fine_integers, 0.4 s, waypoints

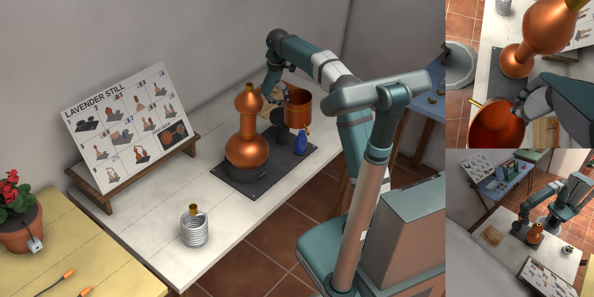R 585 -4 261, -16 -58 -80, 22 77 -60, 2, tips 16 37 124, 21 54 125, 4 55 125. Base. Camera -605 764 1264, 69 -31 -66, -41 -91 0
58474,-412,26054,-3970,-28754,9613,236,1612,3734,12380,2063,5411,12487,443,5528,12533,0,0,0

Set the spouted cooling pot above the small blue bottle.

62942,-226,25854,1396,-30070,10056,0,1512,4937,11979,2014,4565,12149,472,5076,12281,-1,1,0
